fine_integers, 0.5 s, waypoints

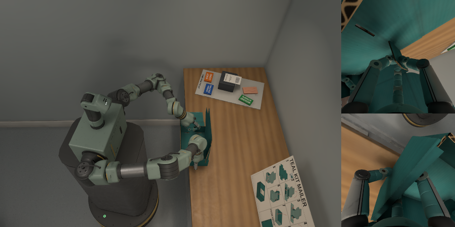R 509 84 872, 0 1 -100, -20 98 1, 6, tips 0 -22 142, 8 -2 141, -1 -3 144. L 489 305 906, 63 5 -77, -9 100 0, 0, tips 0 9 146, 5 -4 145, -4 -4 145. Base. Camera 509 -607 2356, -12 56 -82, 98 21 0
50929,8389,87215,-3128,31230,88,624,0,-2230,14241,765,-195,14082,-109,-298,14425,48875,30463,90610,-1087,24524,338,0,0,890,14556,528,-386,14492,-415,-360,14521,0,0,0

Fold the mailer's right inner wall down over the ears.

50960,8012,87344,-3137,31231,62,472,0,-2269,14301,748,-158,14185,-116,-253,14545,48927,30534,90396,-1096,24573,367,3899,0,-1947,12480,-2617,1516,11357,2940,1686,11124,5,4,3
